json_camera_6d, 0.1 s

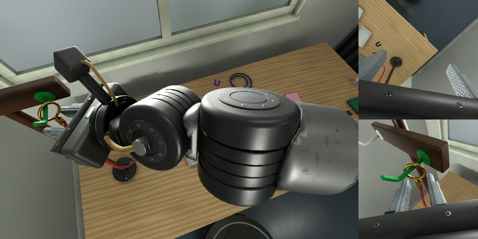R -197 4 287, -88 -1 48, 28 -83 49, 30. L -87 326 152, 1 42 91, -67 68 -30, 110. Base. Camera 1699, -1 -42 -91
{"right": {"position": [-0.197, 0.004, 0.287], "rotation": [-0.395, -0.563, -0.726, 0.278, -0.826, 0.490], "gripper": 0.030}, "left": {"position": [-0.087, 0.326, 0.152], "rotation": [0.746, 0.601, -0.287, -0.666, 0.682, -0.301], "gripper": 0.110}, "base": [0.000, 0.000, 0.000]}

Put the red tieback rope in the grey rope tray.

{"right": {"position": [-0.196, 0.004, 0.288], "rotation": [-0.394, -0.564, -0.726, 0.278, -0.826, 0.490], "gripper": 0.000}, "left": {"position": [-0.087, 0.325, 0.152], "rotation": [0.746, 0.601, -0.287, -0.666, 0.682, -0.302], "gripper": 0.110}, "base": [0.000, 0.000, 0.000]}
